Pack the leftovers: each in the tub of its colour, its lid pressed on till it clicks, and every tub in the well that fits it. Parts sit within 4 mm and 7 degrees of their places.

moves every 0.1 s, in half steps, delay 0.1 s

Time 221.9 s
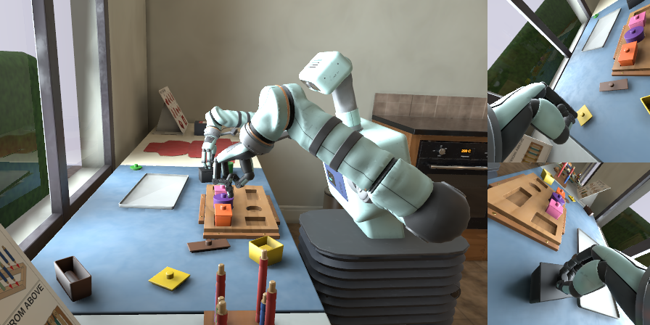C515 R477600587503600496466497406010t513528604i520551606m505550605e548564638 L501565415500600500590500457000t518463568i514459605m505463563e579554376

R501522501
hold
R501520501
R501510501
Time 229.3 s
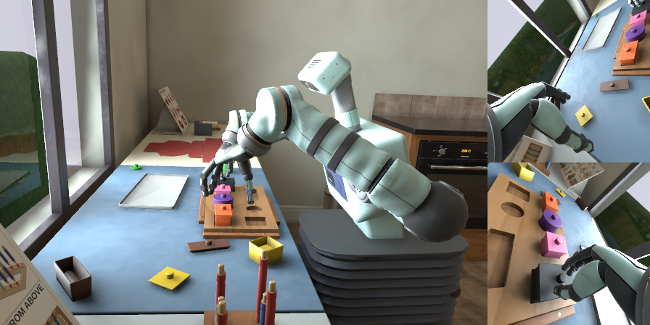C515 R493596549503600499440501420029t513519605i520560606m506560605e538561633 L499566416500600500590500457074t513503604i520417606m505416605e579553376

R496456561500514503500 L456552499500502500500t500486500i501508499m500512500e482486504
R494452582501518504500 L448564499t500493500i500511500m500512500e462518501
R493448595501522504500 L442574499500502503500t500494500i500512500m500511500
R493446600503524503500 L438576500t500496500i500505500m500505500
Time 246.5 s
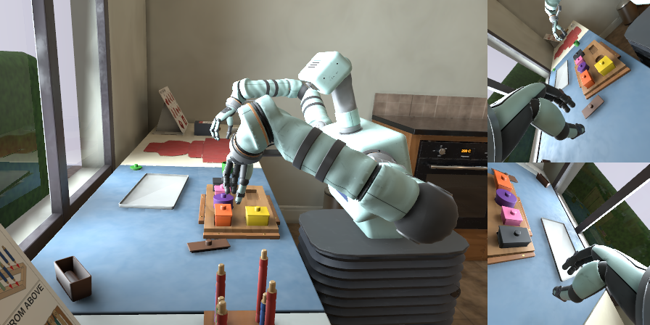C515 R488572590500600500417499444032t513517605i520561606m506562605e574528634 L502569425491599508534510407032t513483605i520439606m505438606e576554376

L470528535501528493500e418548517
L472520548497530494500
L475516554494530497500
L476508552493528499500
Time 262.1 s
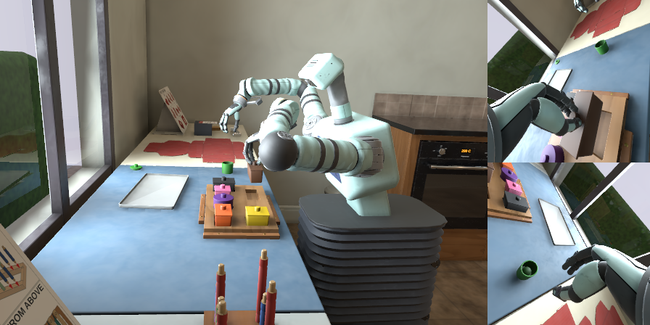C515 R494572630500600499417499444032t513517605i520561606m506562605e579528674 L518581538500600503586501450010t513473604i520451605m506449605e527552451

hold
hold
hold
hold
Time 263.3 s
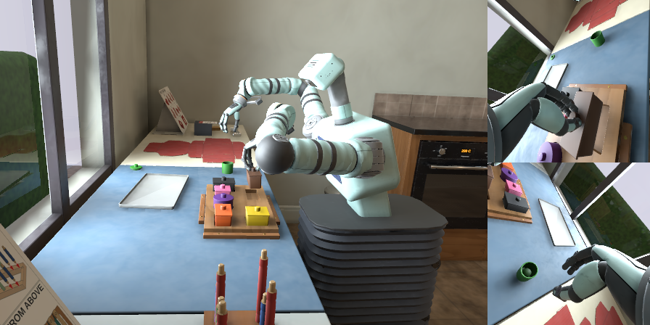C515 R494572629500600500417500444032t513517605i520561606m506562605e580527674 L517587538504600497585495448010t513473604i520451605m506449605e526553453

L499536499
L501518499
L499506504
L496500507501500501500
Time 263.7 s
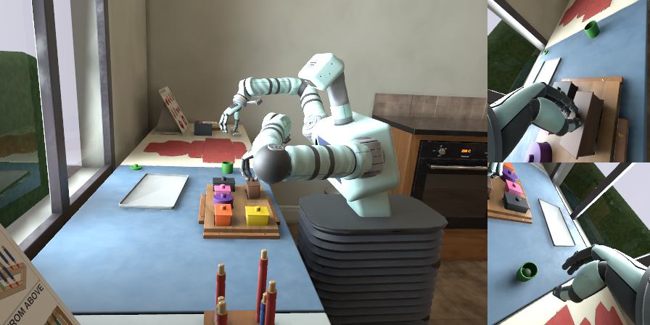C515 R494572629500600500417500444032t513517605i520561606m506562605e580527674 L516595538507600495585491448010t513473604i520451605m506449605e525559454

L503502500504500513500
L514508494507500524500e506528492
L516512493506500517500
L508514494
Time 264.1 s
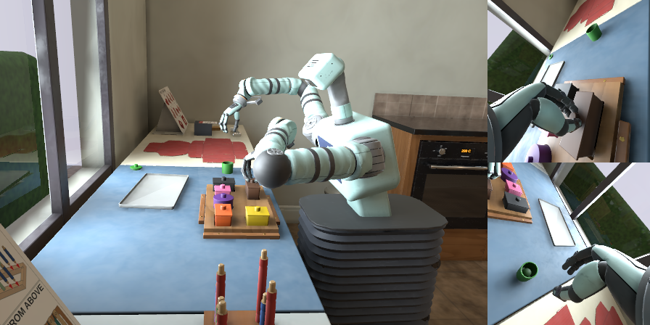C515 R494572629500600500417500444032t513517605i520561606m506562605e580527674 L517596538497600498585502448010t513473604i520452605m506450605e525562454

L504508496
hold
Lm500502499
hold
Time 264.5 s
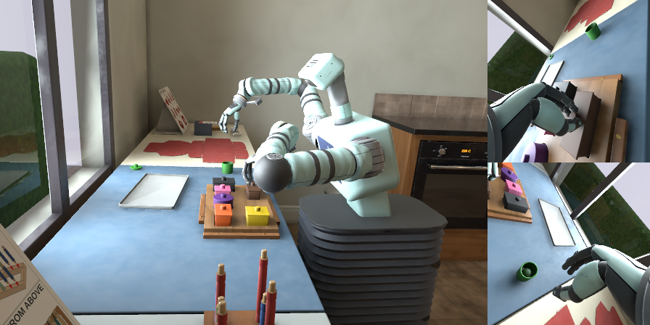C515 R494572629500600500417500444032t513517605i520561606m506562605e580527674 L517598538496600499585503448010t513473604i520451605m506450605e525564453

hold
hold
L501498499
L500498497
hold
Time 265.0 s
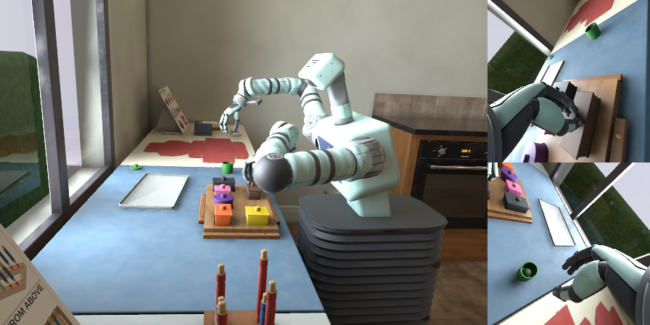C515 R494572629500600500417500444032t513517605i520561606m506562605e580527674 L518598538496600499585503448010t513473604i520451605m506450605e525564453

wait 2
Lt500499500m500501500
Lt500499500i500500501m500501500
Lt500501500i500499500m500499500
Lt500502500i500498500m500498500
Lt500503500i500497500m500497500
Lt500504500i500496500m500497500
Lt500506500i500493500m500494500
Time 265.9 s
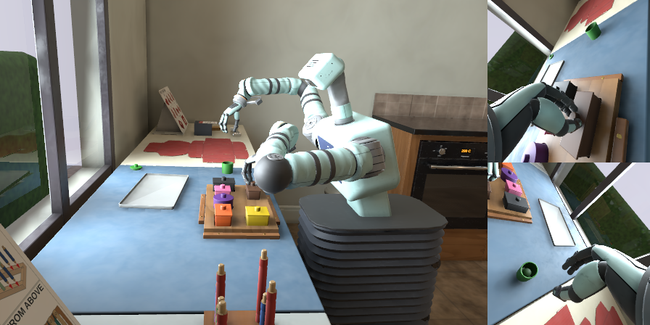C515 R494572629500600500417500444032t513517605i520561606m506562605e580527674 L517598537496600499585503448013t513474604i520450605m506448606e525564453

Lt499507500
Lt499507500m500497500
hold
hold
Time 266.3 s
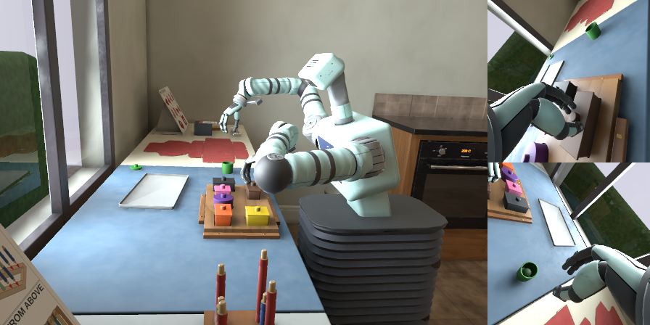C515 R494572629500600500417500444032t513517605i520561606m506562605e580527674 L517598537496600499585503448025t513481604i520443605m506442606e525564453

Lt500501501
Lt500499501
Lt500498501
Lt500498500
R494502503 L501488496t500502500i500496500m500496500
R479510510 L500472492
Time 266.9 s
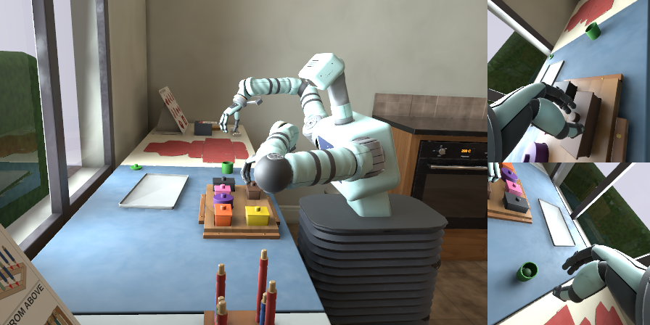C515 R494572629500600500417500444032t513517605i520561606m506562605e580527674 L517598537496600499585503448027t512482605i520443605m506442606e525564453

R459518518500498500500 L499462479500498500500t500502500
R442528524 L496464456501498499500t500500499
R428536530500498500500 L493466431501498499500t500499500
R415542537501498501500 L490464408500496497500
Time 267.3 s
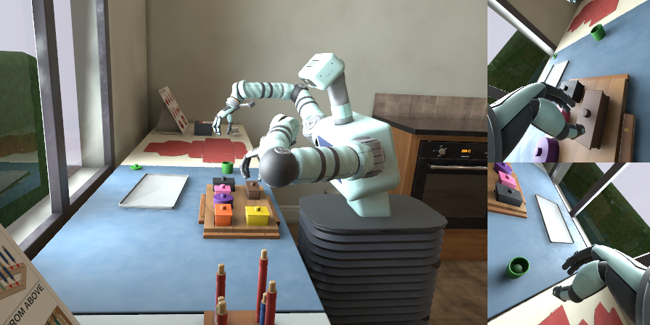C515 R485577633500600499418500443032t513517605i520561606m506562605e571536677 L516592532496600499586503449033t512484605i520439605m506438606e529559447

R407546540501498501500 L489460395500496497500e593490412
R404548542501496501500 L486458390500496497500
R404548542 L486460387501496496500
R405548541503498503500 L487458385
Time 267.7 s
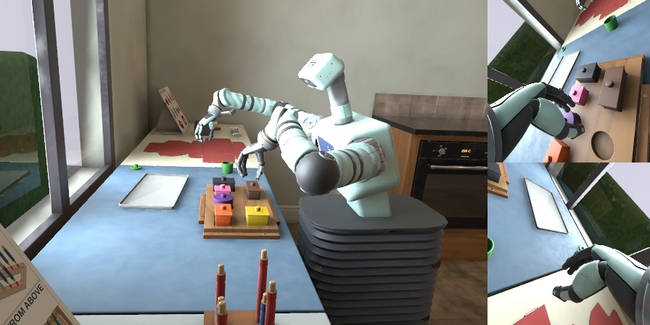C515 R465587643501600499420500441032t513517605i520561606m506562605e552557676 L513584510498600500587501451032t512483605i520439605m506438606e550556427

R412542537503498503500 L486458384499496499500
R426536531503498503500 L487458385499496499500
R442528524503498503500 L487458388499496499500
R458518517 L487458388
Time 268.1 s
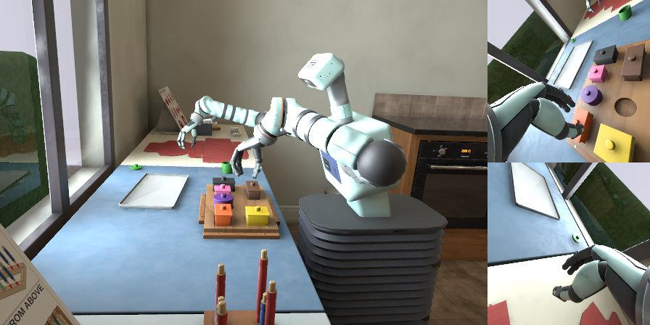C515 R445597651501600499421500439032t513517605i520561606m506562605e534567665 L510575485500600501588500453032t512483605i520439605m506438606e578544418

R476510510 L490462397499496501500
L493468411
R500496500 L494474429
L497482449497498500500
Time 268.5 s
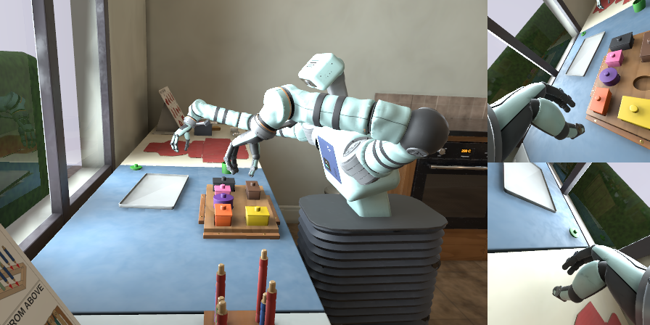C515 R439601654500600499421500438032t513517605i520561606m506562605e527568658 L507567463500600501590501456032t512483605i520439605m506438606e595530422

L499488470
L501494487
hold
hold
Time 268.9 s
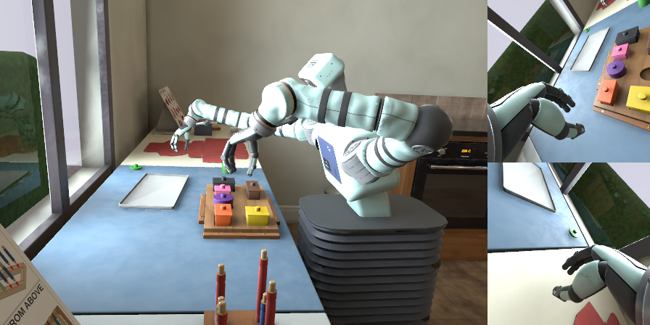C515 R439601653500600500421500439032t513517605i520561606m506562605e527568658 L506564455500600500590500456032t512483605i520439605m506438606e596529423

hold
R503496500
hold
L504498501
hold
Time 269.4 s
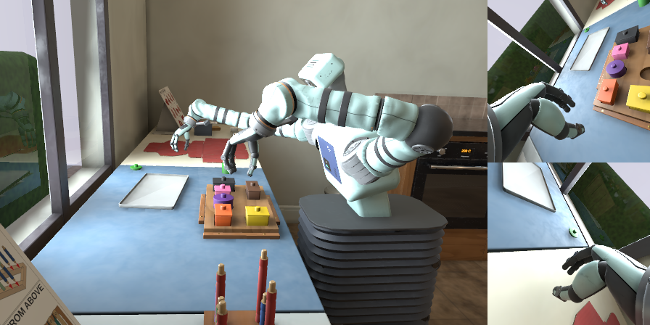C515 R439601654500600500421500439032t513517605i520561606m506562605e527568658 L506564456500600500590500456032t512483605i520439605m506438606e596529423

hold
L503498500
hold
B500499501
B502494509
B505485525
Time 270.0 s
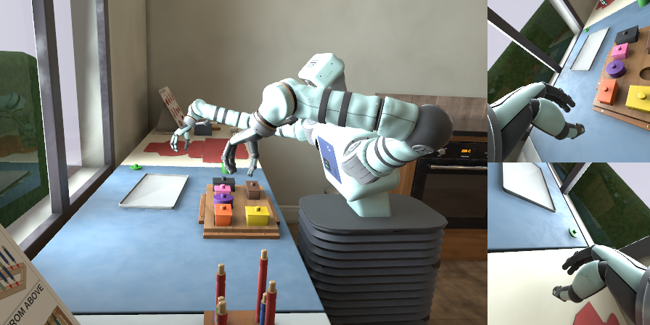C515 R437600652499600500422500438032t513517605i520561606m506562605e525568658 L507565455500600500590500457032t512483605i520439605m506438606e597529424

B508474541
B510466554
B512462562
B513460564
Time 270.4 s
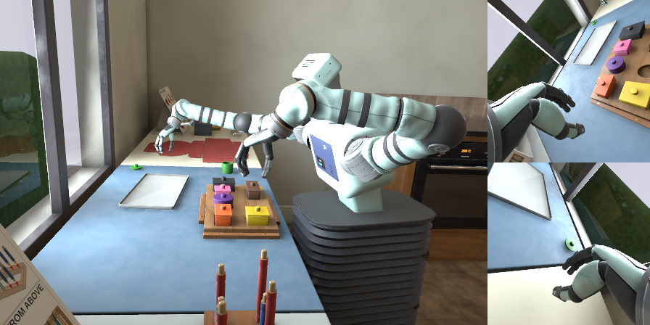C515 R421601639500600500431500428032t513517605i520561606m506562605e510568656 L515565453500600500595500470032t512483605i520439605m506438606e607530431

B513462561
B511467553
B508475541
B504486524
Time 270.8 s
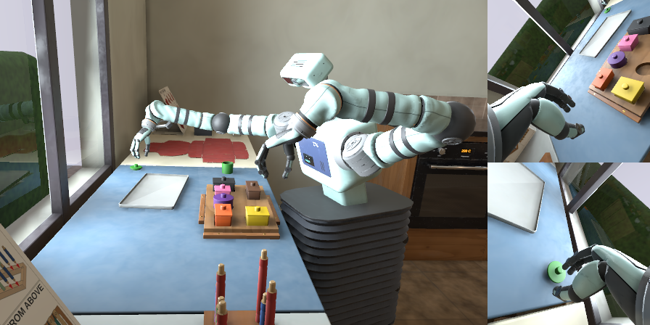C515 R401601618500600500444500417032t513517605i520561606m506562605e486568650 L527564452500600500599500487032t512483605i520439605m506438606e622530447

hold
hold
hold
hold
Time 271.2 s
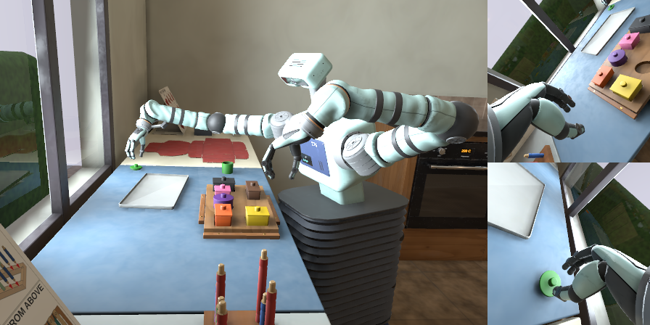C515 R399600614499600500446500416032t513517605i520561606m506562605e481568648 L530564451500600500599500489032t512483605i520439605m506438606e626529451

hold
hold
hold
hold
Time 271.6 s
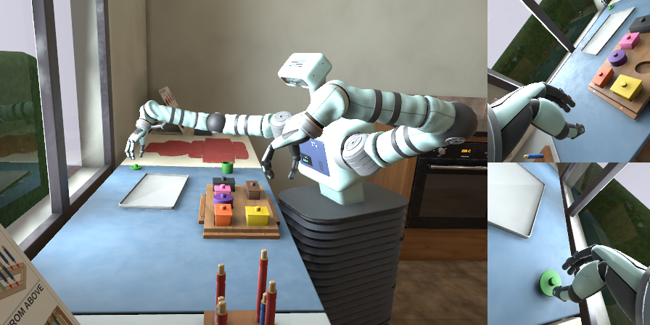C515 R399601615500600500446500416032t513517605i520561606m506562605e481568648 L529564451500600500599500489032t512483605i520439605m506438606e625529450

hold
hold
R500510497t500504500i500496500m500496500
R497522494t500506499i499496499m500498499
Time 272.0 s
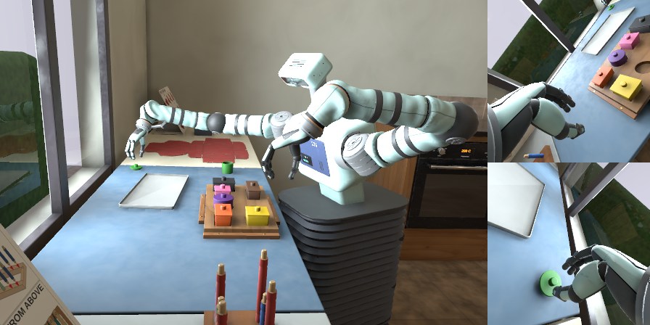C515 R399601614500600500446500416032t513517605i520561606m506562605e481568648 L529564451500600500599500489032t512483605i520439605m506438606e625529451

R499526496t500503500i500497500m500499500
R500524497t500504499i499497499m500498500
R503520500t501510498i499495499m499495499
R504518501t500501500i500499500m499500500
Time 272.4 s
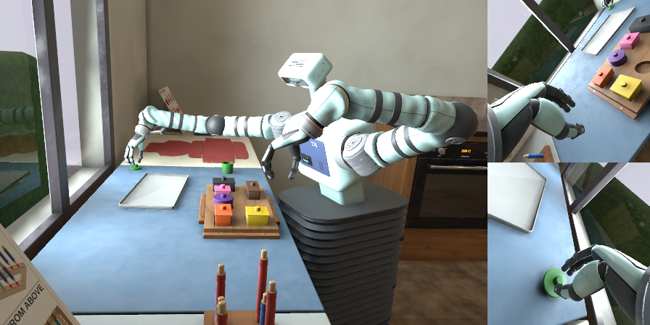C515 R398607613500600500446500416023t513522604i520557605m506559605e480571646 L529564451500600500599500489032t512483605i520439605m506438606e625529451

R503510500t499497501i500502501m500500501
hold
hold
Rt500502500i500497500m500497500
Rt500505500i500494500m500494500
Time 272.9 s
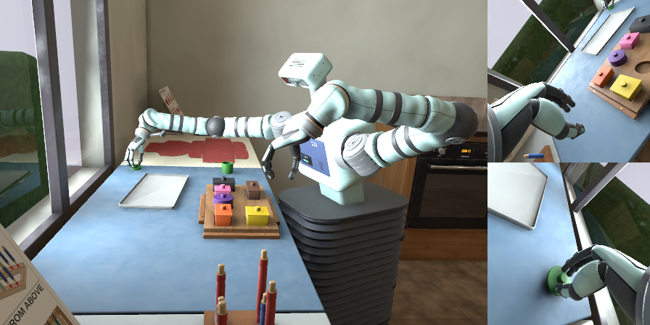C515 R398609613500600500446500416023t513522604i520557606m505558606e480572646 L529564451500600500599500489032t512483605i520439605m506438606e625529451

hold
Rt500506499i500497499m500497499
Rt501516495i499492497m500493497
Rt502521492i499489496m499490495
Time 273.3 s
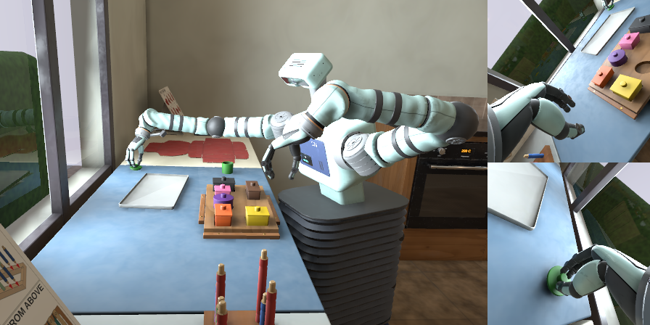C515 R398609613500600500446500416013t513526604i520552605m505552605e480572646 L529564451500600500599500489032t512483605i520439605m506438606e625529450

Rt502516494i499491497m499492497
R504496501t502510497i499493498m500495498
Rt501505498i499496499m500498499
Rt501504499m500499500
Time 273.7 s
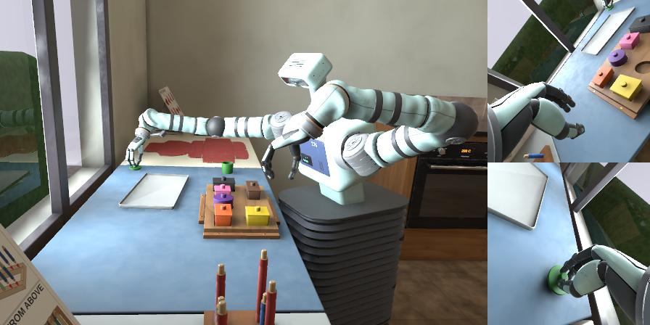C515 R398609613500600500446500416008t512530603i520551605m505550604e480572646 L529564451500600500599500489032t512483605i520439605m506438606e625529451

Rt501503499i499497499
Rt501503499m501500500
Rt501502500
R504496499
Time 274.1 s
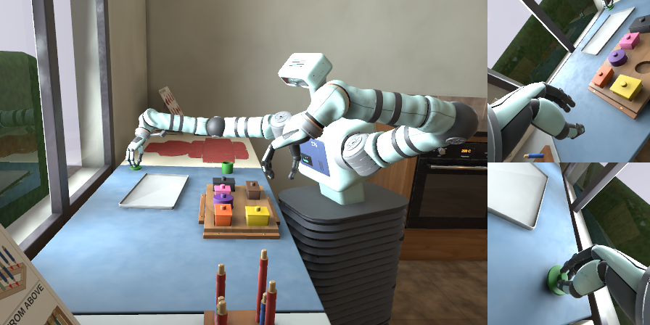C515 R398609613500600500446500416009t513529604i520551605m505550605e480572647 L529564451500600500599500489032t512483605i520439605m506438606e625529451

hold
Ri500498499m499500500
Ri500498500
hold
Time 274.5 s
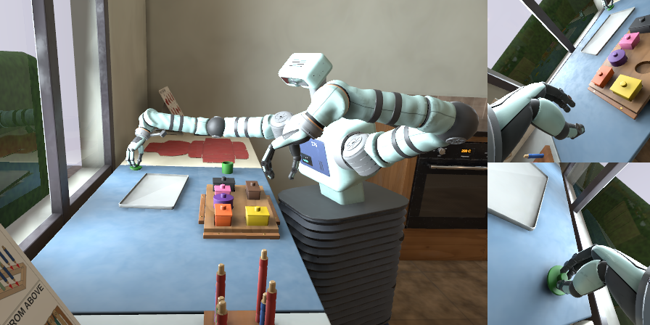C515 R398609613500600500446500416010t513528604i520551605m505550605e480572647 L529564451500600500599500489032t512483605i520439605m506438606e625529451

Ri499497499
R507486501i499497499
R513470501
R530464501500496500500t501502499
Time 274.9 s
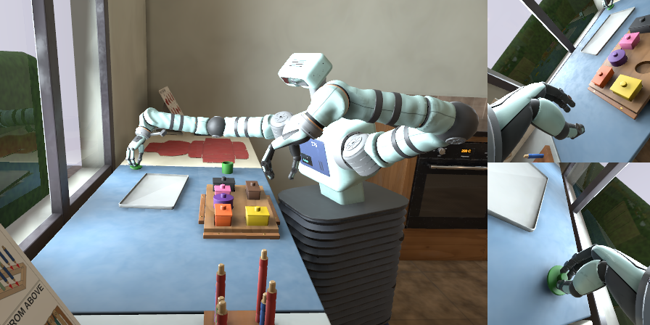C515 R399608613500600500446500416010t513528604i520551605m505551605e481572647 L529565451500600500599500489032t512483605i520439605m506438606e625529451

R554472503500492500500
R581480504500490500500i500498500
R605482503499488499500t500502500
R620482504499484499500
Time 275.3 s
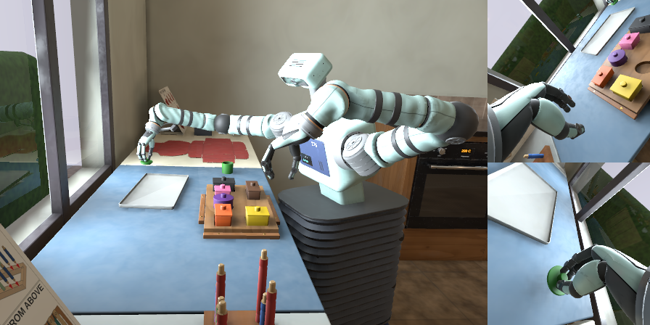C515 R412602614499600500451500413011t513528604i520551606m505551605e487570660 L529564451500600500599500489032t512483605i520439605m506438606e625529451

R629482504499482499500e569448581
R633480506499482499500
R633480506500482497500
R633480500499480496500e582336511
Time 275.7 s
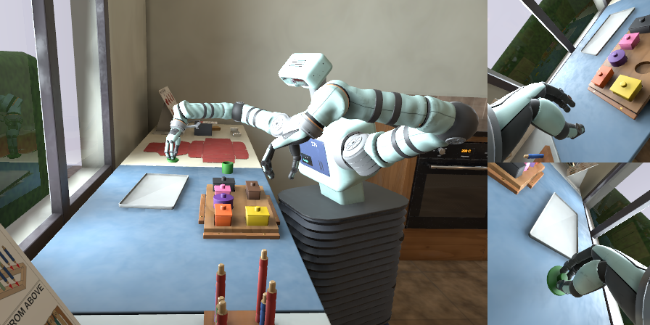C515 R444598615498600501464500407011t513528605i520551606m505551605e509551682 L529564451500600500599500489032t512483605i520439605m506438606e625530450

R627484497500482497500e579328480
R623482504500486497500e581388484
R624480508499484499500e586444507
R622482508499484499500e586476518
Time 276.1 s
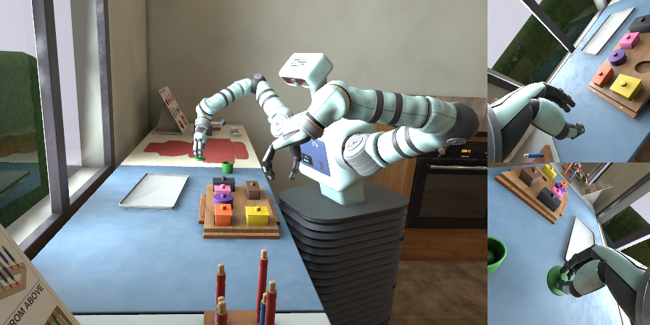C515 R468596614499600501475500403011t513528605i520551606m505551605e523525679 L530565451500600500599500489032t512483605i520439605m506438606e625530450

R612484507500486497500e578494521
R592488504500488497500e562506520
R565490503500490497500t501501499e544512516
R541492501500492497500e527512510
